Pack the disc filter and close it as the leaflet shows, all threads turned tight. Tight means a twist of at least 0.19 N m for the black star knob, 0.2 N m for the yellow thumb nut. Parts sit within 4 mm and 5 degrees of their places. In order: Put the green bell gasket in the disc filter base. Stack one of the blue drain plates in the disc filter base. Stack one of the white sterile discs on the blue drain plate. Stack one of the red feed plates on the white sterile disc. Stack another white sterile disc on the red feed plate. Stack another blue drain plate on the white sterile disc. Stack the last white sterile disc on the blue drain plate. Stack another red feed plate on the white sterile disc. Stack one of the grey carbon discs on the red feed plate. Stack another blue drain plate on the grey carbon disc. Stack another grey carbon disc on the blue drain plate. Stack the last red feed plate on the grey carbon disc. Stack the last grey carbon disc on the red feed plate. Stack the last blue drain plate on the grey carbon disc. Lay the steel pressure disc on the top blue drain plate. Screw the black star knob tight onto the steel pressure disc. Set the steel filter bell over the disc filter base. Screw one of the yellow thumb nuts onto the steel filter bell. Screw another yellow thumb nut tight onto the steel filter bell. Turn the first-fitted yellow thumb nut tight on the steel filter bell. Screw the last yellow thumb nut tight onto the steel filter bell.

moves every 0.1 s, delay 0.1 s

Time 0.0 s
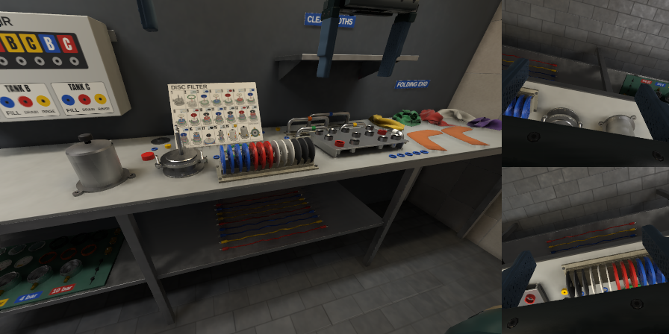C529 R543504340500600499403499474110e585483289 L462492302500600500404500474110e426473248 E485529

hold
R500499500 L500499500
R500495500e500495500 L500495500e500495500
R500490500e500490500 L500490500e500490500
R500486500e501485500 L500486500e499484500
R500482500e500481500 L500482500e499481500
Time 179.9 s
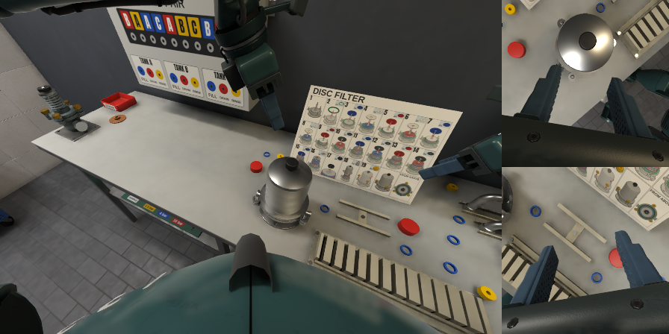C547 R599576324482591538590500543060e635534232 L510548331538592509521500402048e419503303 E500547

R500521500e500521500 L500521500e500521500
R500520500e500521500 L500521500e500521500
R500521500e500521500 L500520500e500521500
R500521500e500521500 L500520500e500521500
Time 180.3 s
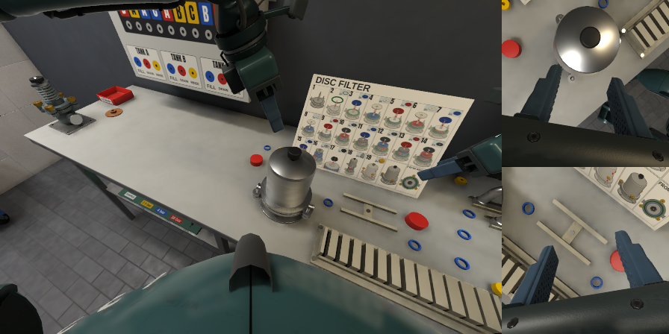C547 R599577324482591538590500543060e635533232 L510550331538592509521500402048e419502304 E500547

R500520500e500521500 L500520500e500520500
R500519500e500520500 L500520500e500520500
R500517500e500520501 L500518500e500519499
R500513500e500520501 L500513500e501517499
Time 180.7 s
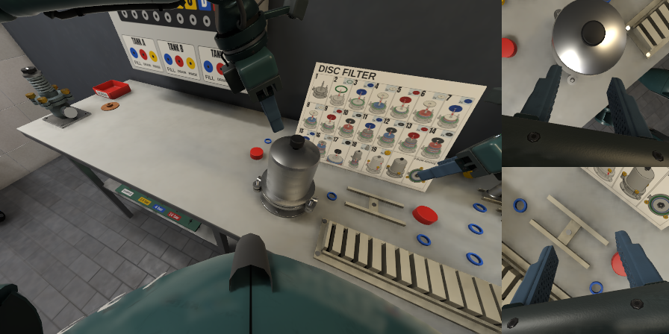C547 R599577324482591538590500543060e635533232 L510549331538592509521500402048e419502304 E500547

hold
L500500500
hold
hold
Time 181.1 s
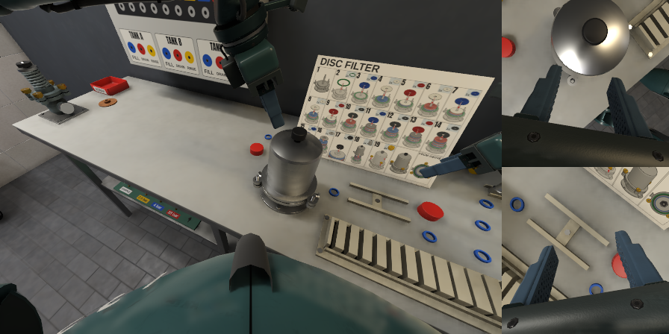C547 R599575324482590538590500543060e635534232 L510548331538592509521500402048e419502303 E500547

hold
R506502502500504500486 L492501500500498500512
R514504505500509500500 L482502499500496500500
R527507510500517500500 L466503498500492500500
R538509514499524500500 L453504497500488500500
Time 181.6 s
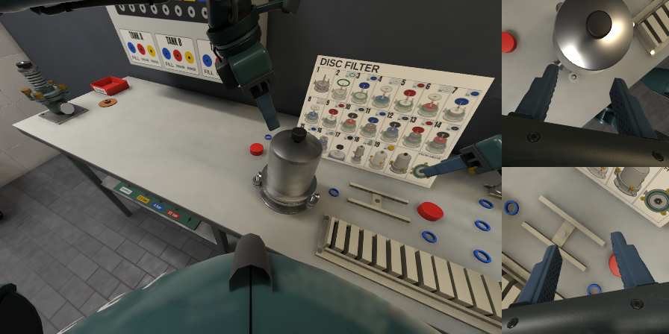C547 R601576325484591539593500538047e635534232 L507548331537592510524500403058e416503302 E500547

R543510516499529500500 L444505496500486499500
R545511517500530500500 L441506496500486499500e451508467
R547511517500530500500 L439506496500485500500
R548511517500531500500 L440505495500485500500
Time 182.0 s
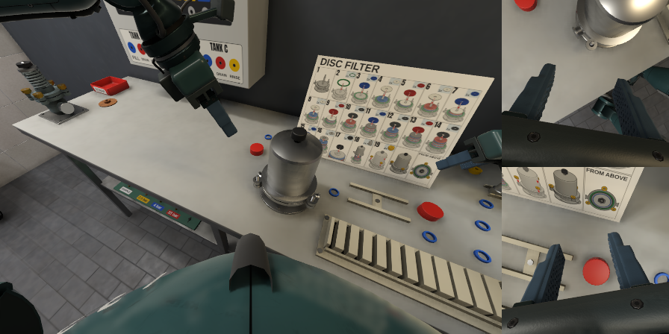C547 R616580331498591541600500505046e635534235 L488550329537592516540500408060e396506291 E500547

R548511517500531500500 L439506495500485500500
R546511517500531500500 L438506496500485501500
R547511517499531500500 L438506496500485501500
R547511517499531500500 L438506496500485500500
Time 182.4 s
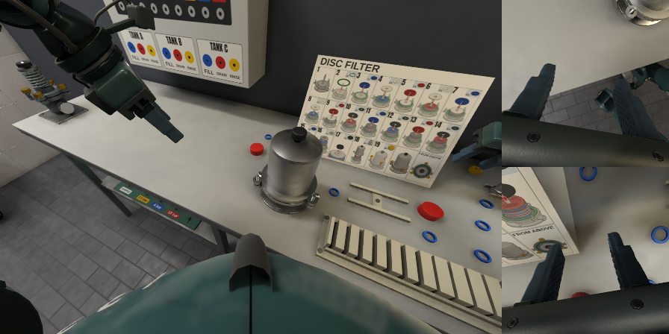C547 R639585339517591537590501456046e636537244 L459553327532591525561500421060e379514274 E500547

R547511517500530500500 L438506496500485500500
R547511517500531500500 L438506495500485500500
R547511517500531500500e489512543 L438505495500485500500
R544513517499529499500e484510547 L438505496500485501500
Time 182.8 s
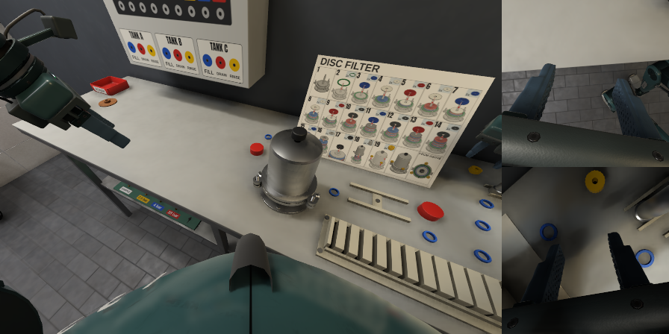C547 R659590347530592525561501421046e633543258 L433555324527591532577500436060e369527255 E500547

R536518513499524499500e483507544 L441505496500486501500
R527523510500518500500 L446505496500487500500
R516522506500510499500 L459504497500490500500
R506519503 L474502498500494501500
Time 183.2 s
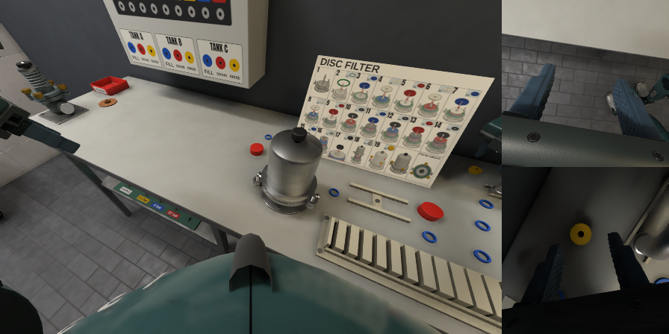C547 R674598352537592511529500404046e626547276 L408558322520591537588500453060e366538241 E500547

R501512501 L488501499500497501500
hold
hold
hold
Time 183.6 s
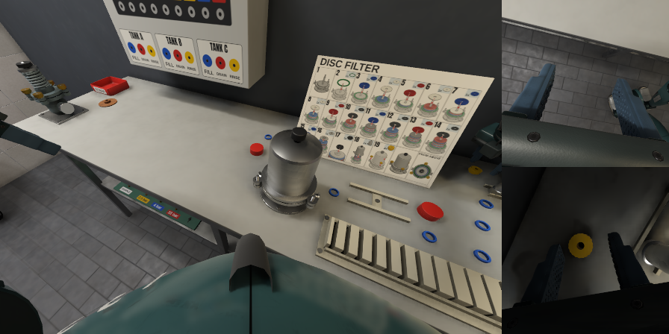C547 R676603353538592510527500404046e625549279 L401558321517591538591500459060e366540238 E500547

hold
hold
hold
R500500501
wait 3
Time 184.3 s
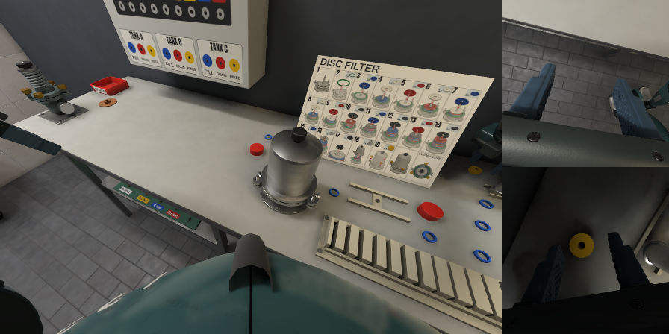C547 R676603354538592510527500404046e625549279 L401558321517591538591500459060e366540238 E500547

R500509503500500500496
R500517506
R500518505
R501513502500500500460
